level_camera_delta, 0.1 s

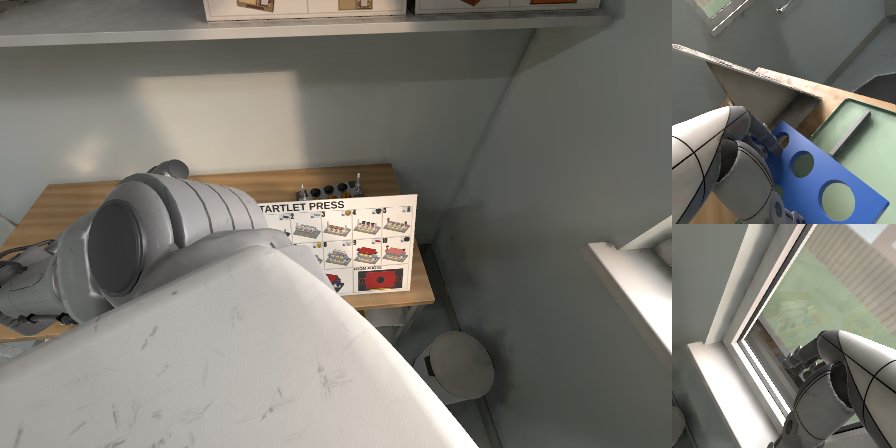R 545 109 -15, 0 100 0, 84 0 54, 104, tips 9 -10 133, 25 112 135, 7 113 135, -11 113 131. L -341 698 457, 0 100 -1, -98 1 21, 48, tips 11 -6 134, 16 -92 135, 7 -48 68, -11 -47 60. Base. Head 58 53. Camera 788, 0 80 60, 100 0 0

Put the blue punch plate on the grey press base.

R500500499r500500500 L523489548501500500485t502462494i503537493m500500500r500500500 B500500500
